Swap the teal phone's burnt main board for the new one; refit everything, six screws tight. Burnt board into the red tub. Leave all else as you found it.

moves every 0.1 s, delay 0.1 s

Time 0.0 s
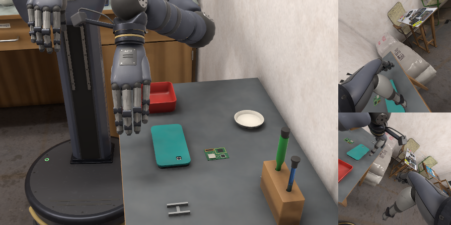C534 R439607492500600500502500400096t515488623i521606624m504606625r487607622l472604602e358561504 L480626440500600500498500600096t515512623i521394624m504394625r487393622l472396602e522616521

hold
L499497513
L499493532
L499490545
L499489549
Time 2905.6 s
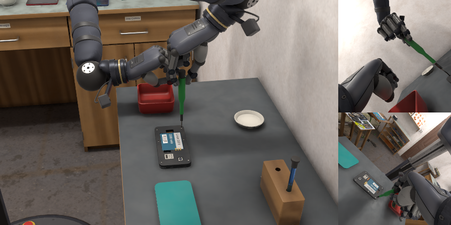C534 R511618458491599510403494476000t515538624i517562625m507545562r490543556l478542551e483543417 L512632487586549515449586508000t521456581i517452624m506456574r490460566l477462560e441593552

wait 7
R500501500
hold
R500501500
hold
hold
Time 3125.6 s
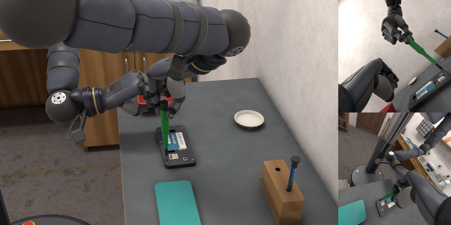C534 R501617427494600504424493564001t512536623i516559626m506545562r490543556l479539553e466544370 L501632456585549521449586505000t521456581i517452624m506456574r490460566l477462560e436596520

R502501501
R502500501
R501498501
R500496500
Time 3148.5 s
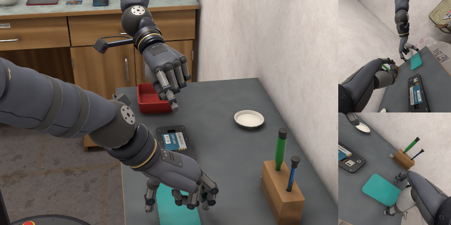C534 R506644392500600500599500513085t515497625i523597626m506596625r490540567l479539560e436545347 L504627447529587459478548585000t532422594i529390621m505460564r490463559l478462555e477562559

L502506498505516508500
L502507497506516507500
L502508495506516507500
L503511490505514507500
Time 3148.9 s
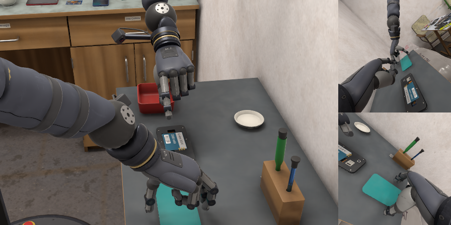C534 R506644392500600500599500513085t515497625i523597626m506596625r490540567l479539560e436545347 L505630446512591461492540591000t532422594i529390621m505460564r490463559l478462555e483556554

L504515485504511506500
L505516479502507503500
L506518476
L506519474
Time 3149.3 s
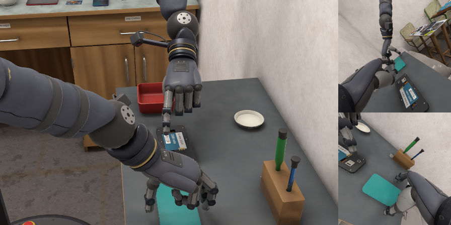C534 R506644392500600500599500513085t515497625i523597626m506596625r490540567l479539560e436545347 L506636440498594465505535594000t532422594i529390621m505460564r490463559l478462555e486556541

L506519475
L505519478
L504520483
L503519489
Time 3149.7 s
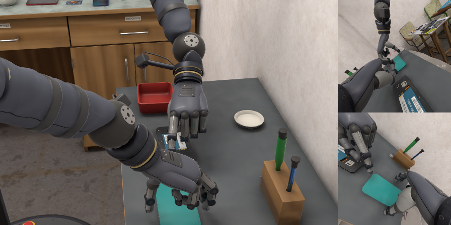C534 R506644392500600500599500513085t515497625i523597626m506596625r490540567l479539560e436544347 L508644430498594465505535594000t532422594i529390621m505460564r490463559l478462555e482563526

L501518493
L500511497e490510488
Le496505497
hold
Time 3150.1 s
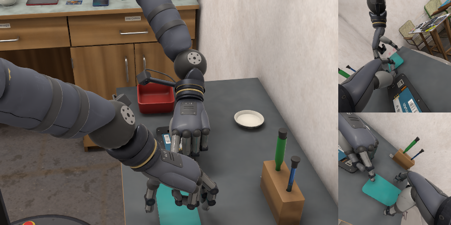C534 R506644392500600501599500513085t515497625i523597626m506596625r490540567l479539560e436544347 L509651426498594465505535594000t532422594i529390621m505460564r490463559l478462555e477569517

hold
hold
hold
R501504500t500501500m500499500r500500499 L500503499
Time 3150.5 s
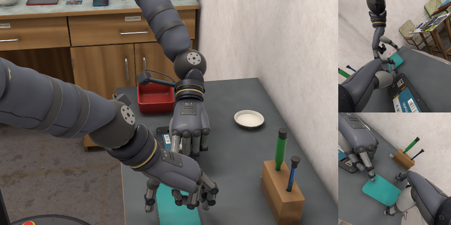C534 R506644392500600501599500513085t515497625i523597626m506596625r490540567l479539560e436545347 L509651426498594465505535594000t532422594i529390621m505460564r490463559l478462555e477569518

R503508501t500511501i500496501m500494500r500500498l500500499 L500506498
R502508501t500502500i501500500m500498500r500500499l501500500 L500507498e493507492
R501507501t500512501i500494501m500493500r500500498l500500499 L500505499e493506494
R501506500t500496499i500501499m500502500r500500501l500500501 L500505501e495504496
